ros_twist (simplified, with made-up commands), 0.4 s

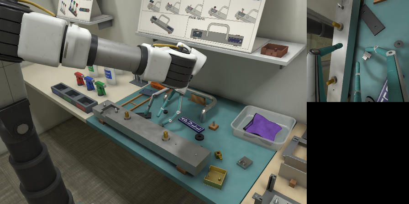R 492 -167 58, -54 30 -79, 69 -38 -61, 77, tips 0 -63 200, 31 18 200, -31 18 200. Base. Camera -145 -763 672, 61 59 -52, 66 -75 -8

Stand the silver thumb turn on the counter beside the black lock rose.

twist: {linear: {x: -0.013, y: 0.099, z: 0.087}, angular: {x: -0.03, y: -0.66, z: 0.52}}
gripper: {position: 0.065}
thumb: {thumb_x: 0.000, thumb_y: 0.038, thumb_z: 0.000}
index: {index_x: 0.000, index_y: 0.000, index_z: 0.000}
middle: {middle_x: 0.000, middle_y: 0.000, middle_z: 0.000}
cmd_vel: {linear: {x: 0.000, y: 0.000}, angular: {z: 0.000}}
